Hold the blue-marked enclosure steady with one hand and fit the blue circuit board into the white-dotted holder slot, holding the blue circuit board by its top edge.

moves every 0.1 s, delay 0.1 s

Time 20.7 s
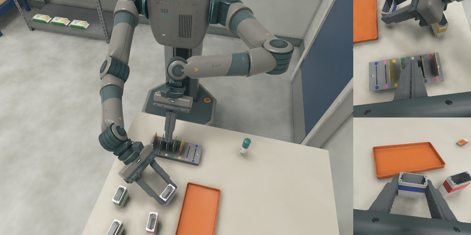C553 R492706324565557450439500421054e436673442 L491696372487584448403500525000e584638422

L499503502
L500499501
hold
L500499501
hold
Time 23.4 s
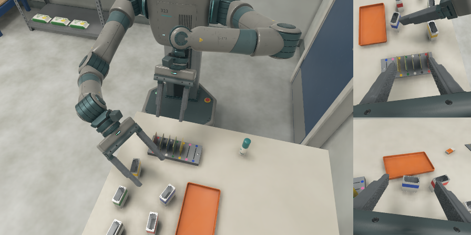C553 R479681334565558450439500421099e415672446 L493672380486585448403500525070e586624426

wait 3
R500499500
R500499499
hold
hold
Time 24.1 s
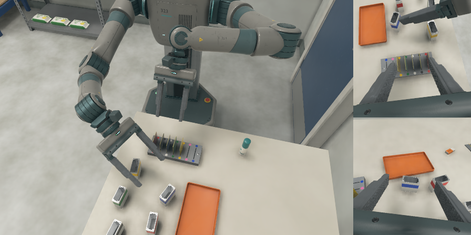C553 R479681334565557450439500421099e416671446 L493672380486585448403500525070e586624426

hold
hold
hold
hold
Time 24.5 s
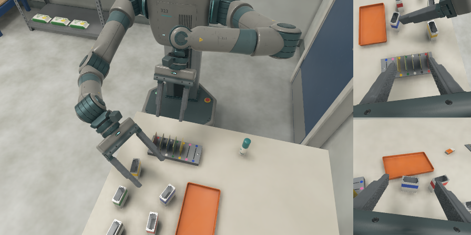C553 R479681334565557450439500421099e416671445 L493672380486585448403500525070e586624426

hold
hold
hold
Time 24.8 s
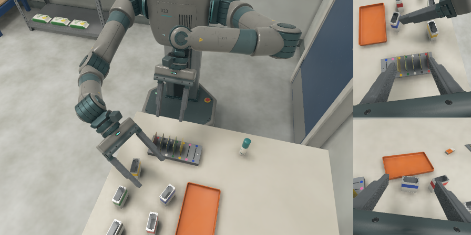C553 R479681334565557450439500421099e416671445 L493672380486585448403500525070e586624426

R500499502
done
